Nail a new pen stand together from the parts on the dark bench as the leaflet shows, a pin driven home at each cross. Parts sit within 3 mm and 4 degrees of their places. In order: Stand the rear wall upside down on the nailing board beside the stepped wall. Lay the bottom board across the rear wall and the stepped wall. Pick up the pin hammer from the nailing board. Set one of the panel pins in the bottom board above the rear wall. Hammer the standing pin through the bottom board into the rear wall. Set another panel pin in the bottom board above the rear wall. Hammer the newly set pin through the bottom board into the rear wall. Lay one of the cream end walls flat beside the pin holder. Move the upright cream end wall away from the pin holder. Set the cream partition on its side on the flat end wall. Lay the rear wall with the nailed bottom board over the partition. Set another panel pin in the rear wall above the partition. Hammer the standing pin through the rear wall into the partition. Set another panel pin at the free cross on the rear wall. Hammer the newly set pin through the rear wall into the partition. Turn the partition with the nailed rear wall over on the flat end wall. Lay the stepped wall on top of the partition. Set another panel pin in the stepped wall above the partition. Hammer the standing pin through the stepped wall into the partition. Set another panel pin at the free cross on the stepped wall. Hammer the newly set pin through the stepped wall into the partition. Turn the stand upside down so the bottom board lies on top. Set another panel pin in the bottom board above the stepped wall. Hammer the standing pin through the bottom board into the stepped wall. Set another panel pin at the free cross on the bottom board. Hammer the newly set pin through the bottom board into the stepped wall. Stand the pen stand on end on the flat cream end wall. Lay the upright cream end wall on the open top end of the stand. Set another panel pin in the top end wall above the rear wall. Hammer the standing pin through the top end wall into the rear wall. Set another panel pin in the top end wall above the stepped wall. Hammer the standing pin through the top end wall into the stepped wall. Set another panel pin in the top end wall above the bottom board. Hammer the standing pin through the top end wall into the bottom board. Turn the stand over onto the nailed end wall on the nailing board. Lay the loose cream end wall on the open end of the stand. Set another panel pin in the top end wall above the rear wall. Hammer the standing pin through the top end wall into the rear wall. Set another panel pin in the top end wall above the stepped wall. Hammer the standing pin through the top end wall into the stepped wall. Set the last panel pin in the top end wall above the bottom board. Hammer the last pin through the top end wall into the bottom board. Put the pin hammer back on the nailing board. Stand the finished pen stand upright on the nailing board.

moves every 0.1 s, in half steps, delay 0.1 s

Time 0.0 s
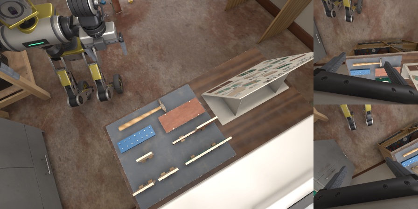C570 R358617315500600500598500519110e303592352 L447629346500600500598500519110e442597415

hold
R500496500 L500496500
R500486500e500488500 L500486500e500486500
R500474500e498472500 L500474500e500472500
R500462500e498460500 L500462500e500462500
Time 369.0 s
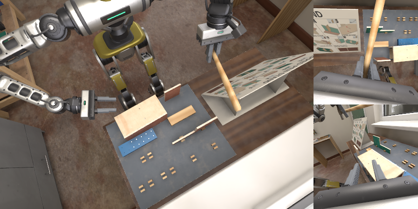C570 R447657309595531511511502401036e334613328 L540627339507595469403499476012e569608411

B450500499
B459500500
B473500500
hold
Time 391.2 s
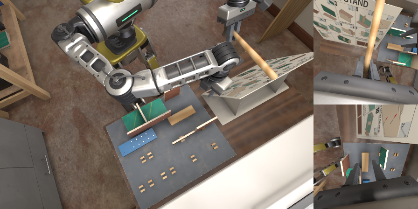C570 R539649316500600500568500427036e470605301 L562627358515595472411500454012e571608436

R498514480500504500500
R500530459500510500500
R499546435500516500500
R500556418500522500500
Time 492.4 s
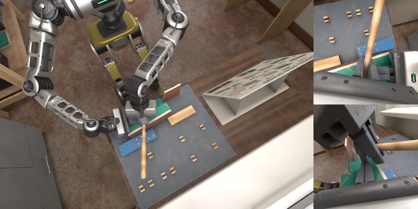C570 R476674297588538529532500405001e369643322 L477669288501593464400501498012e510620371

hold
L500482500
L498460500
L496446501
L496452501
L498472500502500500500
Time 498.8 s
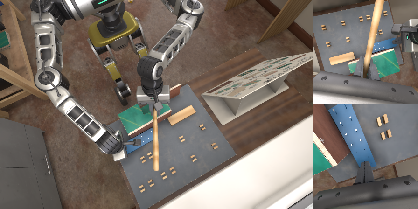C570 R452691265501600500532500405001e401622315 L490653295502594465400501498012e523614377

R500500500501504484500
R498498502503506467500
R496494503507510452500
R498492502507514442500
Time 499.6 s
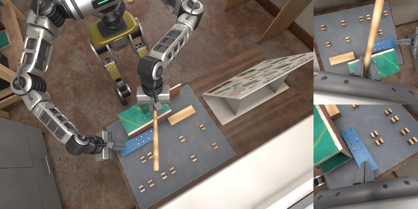C570 R451688266558581502515492402001e373629316 L490653295502594465400501498012e523614377

R492484500507516435500
R492482500506516438500
R490482500506514438500
R490484500508514437500
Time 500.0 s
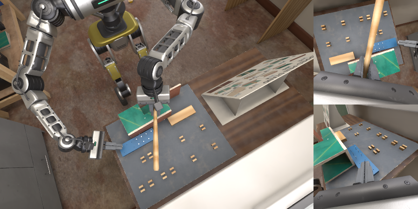C570 R449684266589546497500493400001e361640324 L490653295502594465400501498012e523614377

R490500500506514440500
R492518502505512446500
R498534502503506465500
R505540505501502485500
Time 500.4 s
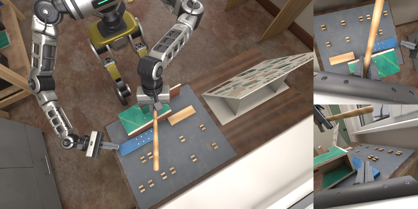C570 R447686266599508489489500401001e361655332 L490653295502594465400501498012e523614377

R505526505
hold
R500502500500500500500
hold
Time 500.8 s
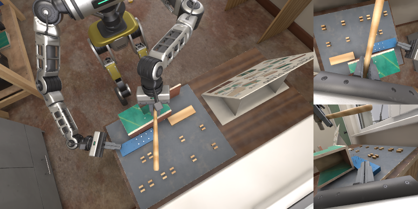C570 R448690266599505489489500401001e366659333 L490653295502594465400501498012e523614377

hold
R500502498
R498508498
R498510500
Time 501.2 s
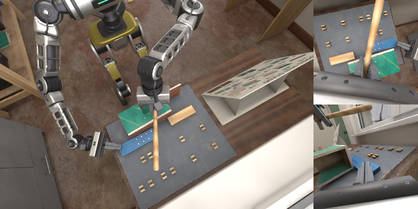C570 R447691266599505489489500401001e367659333 L490653295502594465400501498012e523614377

R500510500
R500510500
R500508500
R500506500
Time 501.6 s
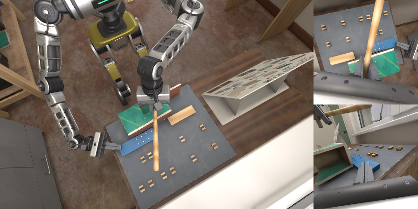C570 R447693266599505489489500401001e369660333 L490653295502594465400501498012e523614377

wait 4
R500506500
R500508500
R500510500
hold
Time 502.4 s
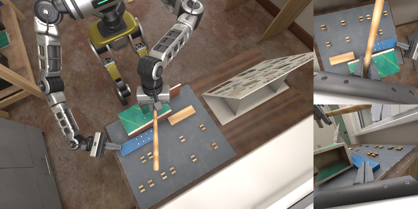C570 R447693266599504489489500401001e369660333 L490653295502594465400501498012e523614377

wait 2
R500510498
R498510500
R498510502
hold
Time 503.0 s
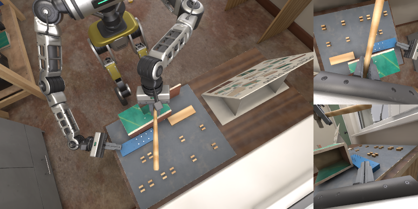C570 R447693266599504489489500401001e370660333 L490653295502594465400501498012e523614377

R500512502
hold
R503512504
R502512502
R502512500
hold
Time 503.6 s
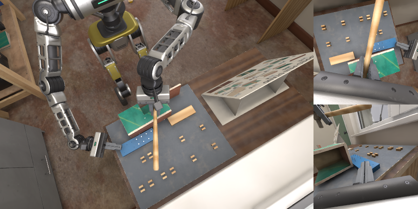C570 R447693266599503489489500401001e370660333 L490653295502594465400501498012e523614377

R504512497
R502510498
R500510498
R499510496
R497510496
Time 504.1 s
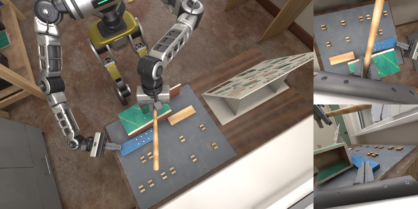C570 R447693266599503489489500401001e370660333 L490653295502594465400501498012e523614377

R496510499
L500500498
R494510501
R492510502
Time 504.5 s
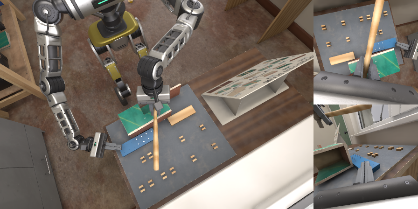C570 R447693266599503489489500401001e370660333 L490653295502594465400501498012e523614377

R495512503
hold
hold
R498510500
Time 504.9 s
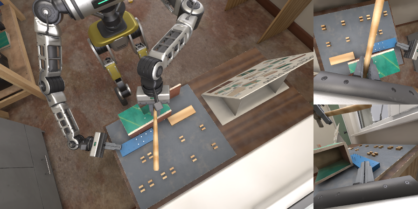C570 R447693266599504489489500401001e369660333 L490653295502594465400501498012e523614377

hold
R498512500500502502500
hold
hold
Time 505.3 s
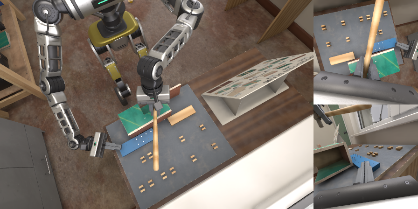C570 R447693266599503488488500401001e370660333 L490653295502594465400501498012e523613377

hold
R498510498
R496510499
R496512503
R498510502
R498510500
R498512502
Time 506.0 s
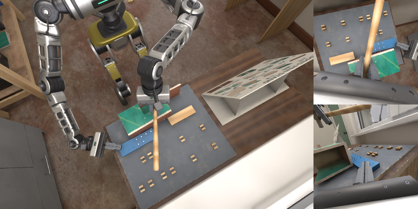C570 R447693266599503488488500401001e369660334 L490653295502594465400501498012e523614377

R500512502
R502510500
hold
R500512498
R500510498
R499510496
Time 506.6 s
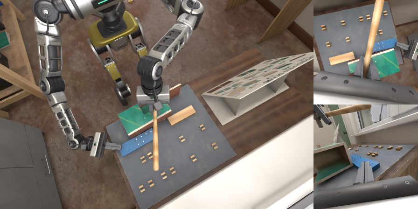C570 R447693266599503488488500401001e370660333 L490653295502594465400501498012e523614377

hold
R495510497
R493510497
R494510499
R492510500
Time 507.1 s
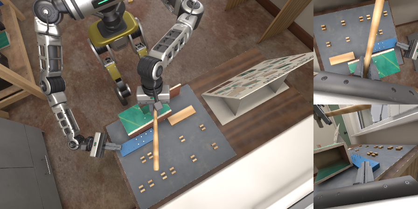C570 R447693266599503489489500401001e370660333 L490653295502594465400501498012e523614377

hold
R490510502
R491512504
R491512506
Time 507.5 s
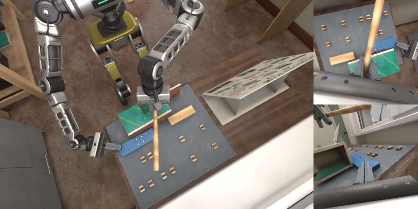C570 R447693266599503488488500401001e370660333 L490653295502594465400501498012e523614377

R495512505
R499512504
hold
R501512506
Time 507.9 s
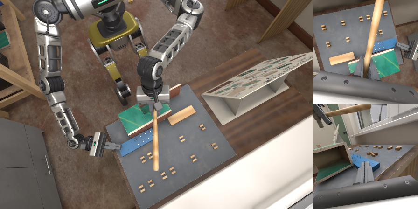C570 R446693266599503488488499401001e369660334 L490653295502594465400501498012e523614377

R505512505
R507512505
R509512504
R509512502
R510512500
R514510499
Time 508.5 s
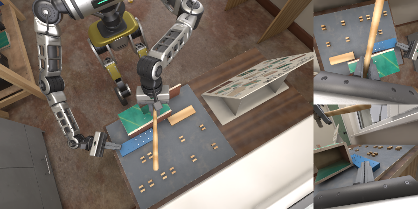C570 R447693266599503488488499401001e369661334 L490653295502594465400501498012e523614377

R514510499
R508510498
R500510498
R497510496
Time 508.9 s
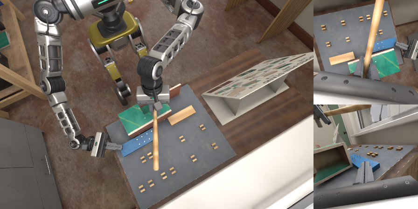C570 R448693266599503488488500401001e371660333 L490653295502594465400501498012e523614377

R495510495
R493508495
R489510494
R487510495
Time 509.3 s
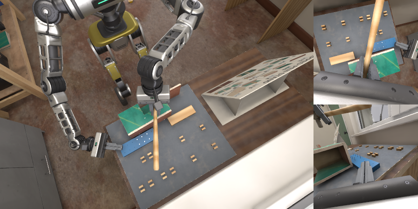C570 R448693266599503489489500401001e371660333 L490653295502594465400501498012e523614377

R485510495
R485510495
R485510499
R492510502
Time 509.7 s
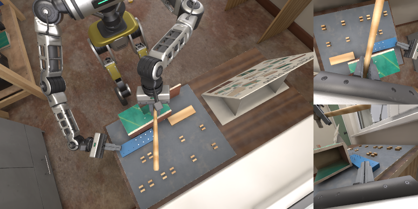C570 R446693265599503489489500401001e371660333 L490653295502594465400501498012e523614377

R496510503
R498510502
R498512500
hold
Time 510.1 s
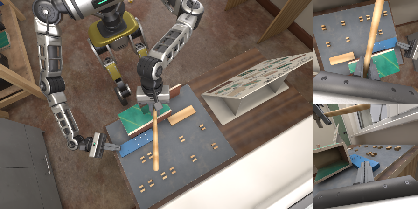C570 R446693265599503488488500401001e370660333 L490653295502594465400501498012e523614377

R498512500501502504500
R499510504
R497512507
R498512509
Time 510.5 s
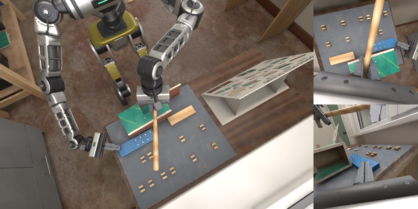C570 R446693265599503487487499401001e369660333 L490653295502594465400501498012e523614377

R500510508
R500510512
R501512514
hold
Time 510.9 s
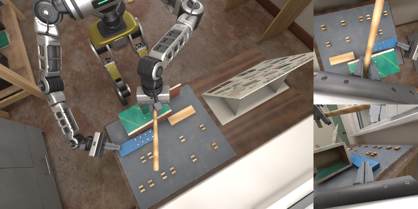C570 R446693266599503486487499401001e368661334 L490653295502594465400501498012e523614377

R502512510
R504512511
R506512511
R506512509
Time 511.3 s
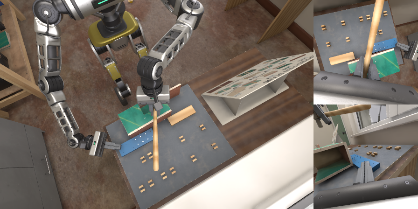C570 R446693267599503486486499401001e367661335 L490653295502594465400501498012e523614377

R507512507
R509512506
R511512506
R513512503
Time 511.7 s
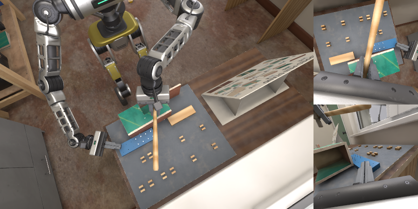C570 R446693267599503486486499401001e367661335 L490653295502594465400501498012e523614377

R513510502
R510510500
R508510498
R504510497
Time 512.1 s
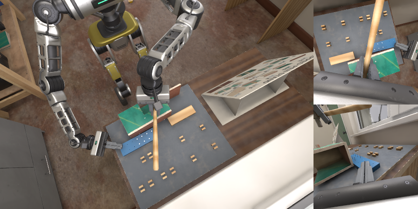C570 R448693267599503487487499401001e369661334 L490653295502594465400501498012e523614377

R503510495
R501510494
R500510492
R498510490
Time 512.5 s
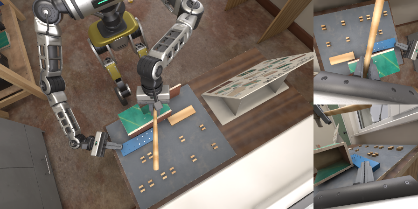C570 R448693267599503488488500401001e370661334 L490653295502594465400501498012e523614377

R496508491
R492508491
R490508492
R489510494
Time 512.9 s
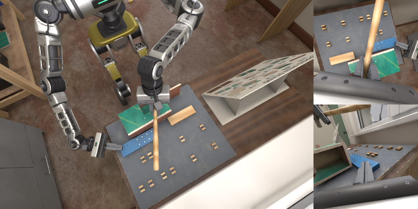C570 R448693266599504488488500401001e371660333 L490653295502594465400501498012e523614377

R489510496
R487510498
R485510499
R486510501
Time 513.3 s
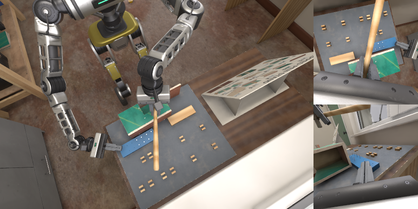C570 R447693265599503488488500401001e371660333 L490653295502594465400501498012e523614377

R488510502
hold
R493510504
R493512504
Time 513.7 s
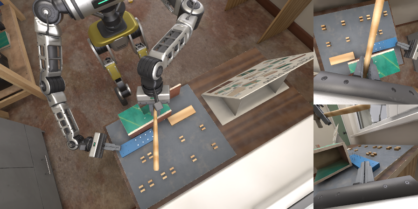C570 R446693265599503487487500401001e370660333 L490653295502594465400501498012e523614377

R493512506
R493512507
R496512509
R498512511
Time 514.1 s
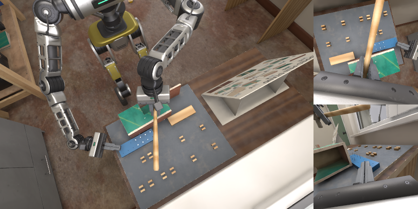C570 R446693266599503487487499401001e369661334 L490653295502594465400501498012e523614377

R500512510
R504512509
R506512509
R510512508
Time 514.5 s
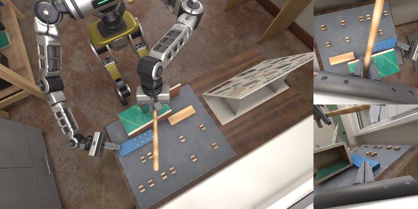C570 R446693266599503486486499401001e368661334 L490653295502594465400501498012e523614377

R509512506
R511512506
R511512504
R513512503502502502500
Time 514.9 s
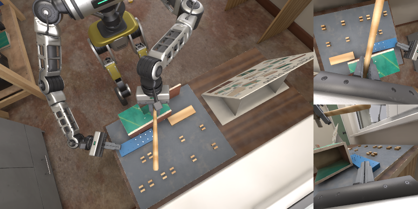C570 R446693266599503486486499401001e368661334 L490653295502594465400501498012e523614377

hold
R507510503501496504500
R505510503501492504500
R503510504
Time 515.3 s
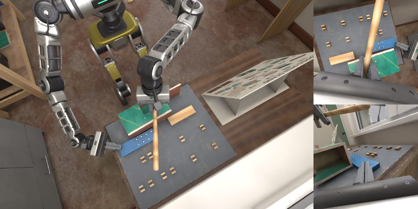C570 R447693266599503486486499401001e369661334 L490653295502594465400501498012e523614377

R502510502500502502500
R502510500500506502500
R500510500
R498510502501500504500
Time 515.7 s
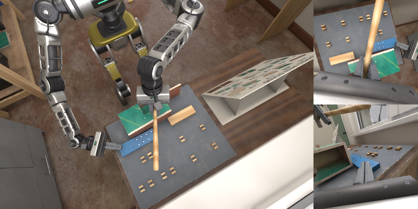C570 R447693266599503486486499401001e369661334 L490653295502594465400501498012e523614377

R498510502501494504500
R496510501
R496510503
R494510501501506504500
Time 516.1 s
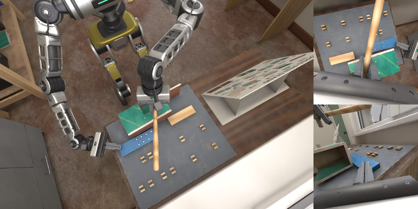C570 R447693266599503488488499401001e370660333 L490653295502594465400501498012e523614377

hold
hold
R496512503502496502500
R496512503502494502500
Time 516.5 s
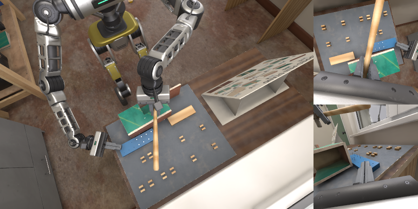C570 R447693266599503486486499401001e368661334 L490653295502594465400501498012e523614377

R496510501
R496512499501504504500
R498512498501508504500
R496512499501504504500
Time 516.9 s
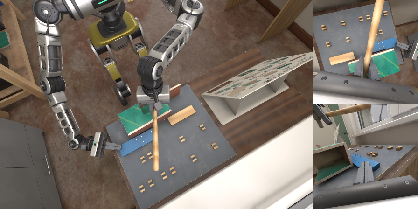C570 R447693266599503487487500401001e370661334 L490653295502594465400501498012e523614377

R496510499501496504500
R495510497501492504500
R495512497
R493512497501504504500
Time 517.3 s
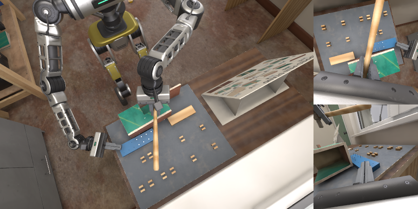C570 R447693266599503489489500401001e371660333 L490653295502594465400501498012e523614377

R493510497501510504500
R491510498
R491510498501500504500
R490512500501494504500
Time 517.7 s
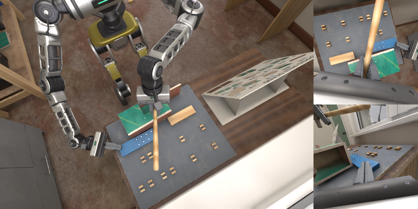C570 R447693266599503486486500401001e369661334 L490653295502594465400501498012e523614377

R492512502
R494512501501502504500
R494512501501508504500
R495512503
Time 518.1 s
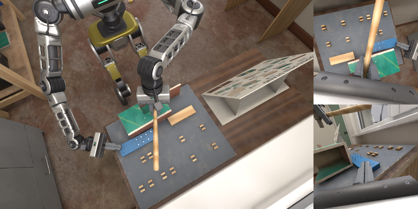C570 R447693266599503488488500401001e370660333 L490653295502594465400501498012e523614377

R496512503501500504500
R499512504501494504500
R500512502501494504500
hold
